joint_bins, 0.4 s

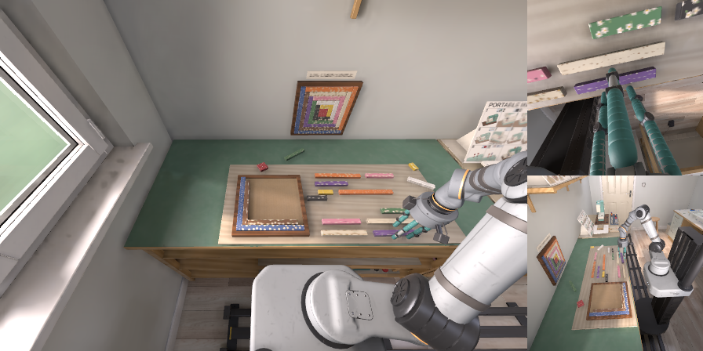R joints 96 -59 27 118 -10 41 -80, 301 -348 840, 0 1 -100, 52 -85 -1, 48. Torso joints 690. Base. Head 0 50. Camera 17 169 1519, 64 0 -77, 0 -100 0

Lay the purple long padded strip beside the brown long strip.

128 128 131 128 129 125 130 54 128 128 128 128 128 128
